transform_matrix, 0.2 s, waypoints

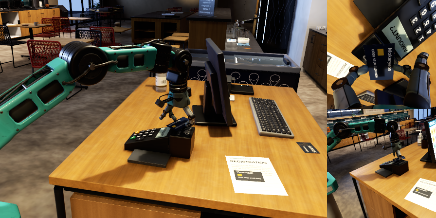R 517 -449 105, 11 -8 -99, 59 80 0, 47, tips 0 -33 108, 19 78 115, 0 28 109, -19 87 107. Camera -429 -573 517, 92 18 -36, 20 -98 2
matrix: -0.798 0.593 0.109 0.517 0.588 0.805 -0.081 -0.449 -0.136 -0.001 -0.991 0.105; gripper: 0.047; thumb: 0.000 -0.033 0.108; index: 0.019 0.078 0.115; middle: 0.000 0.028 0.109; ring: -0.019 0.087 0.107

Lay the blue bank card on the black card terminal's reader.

matrix: -0.788 0.607 0.107 0.511 0.601 0.795 -0.083 -0.461 -0.136 -0.001 -0.991 0.091; gripper: 0.031; thumb: 0.000 -0.021 0.104; index: 0.019 0.082 0.112; middle: 0.000 0.012 0.102; ring: -0.019 0.086 0.108
